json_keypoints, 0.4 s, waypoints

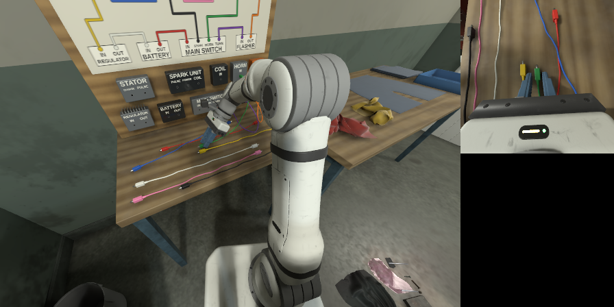R 500 213 839, -25 56 -79, 91 41 0, 21. Base. Camera 5 144 1255, 71 -5 -70, -7 -100 0
{"arm": {"points": [530.6, 146.0, 933.5, 481.9, 205.1, 838.9, 519.0, 221.7, 838.9]}, "base": [0.0, 0.0, 0.000]}

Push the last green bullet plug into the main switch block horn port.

{"arm": {"points": [529.5, 148.1, 926.9, 490.4, 211.5, 832.4, 508.6, 219.7, 832.4]}, "base": [-0.1, 0.0, 0.000]}
